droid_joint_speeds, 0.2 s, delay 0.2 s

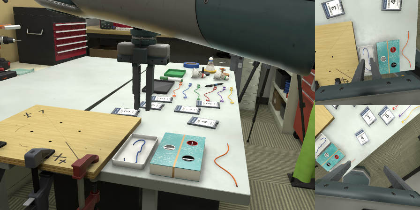R joints 101 27 -87 87 -81 98 -119, 656 -130 228, 0 0 -100, 0 -100 0, 128. L joints 100 31 -103 80 99 -84 7, 705 209 129, 0 0 -100, -65 -76 0, 20. Torso joints 586. Camera 39 532 377, 83 -46 -32, -47 -88 4

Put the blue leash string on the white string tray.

done
